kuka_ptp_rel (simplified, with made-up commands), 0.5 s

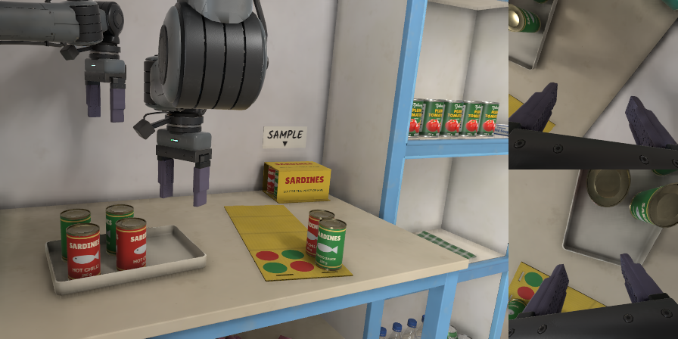R joints -4 7 -62 97 32 -89 19, 229 30 129, 0 0 -100, -20 98 0, 72. L joints -33 2 7 135 24 -103 -29, 229 319 251, 0 0 -100, 0 100 0, 94. Torso joints 711. Base. Camera -255 -583 361, 73 65 -22, 68 -73 6

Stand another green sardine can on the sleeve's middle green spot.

R: PTP_REL {A1 3.23, A2 -6.96, A3 -15.80, A4 -8.13, A5 4.27, A6 0.41, A7 11.33}
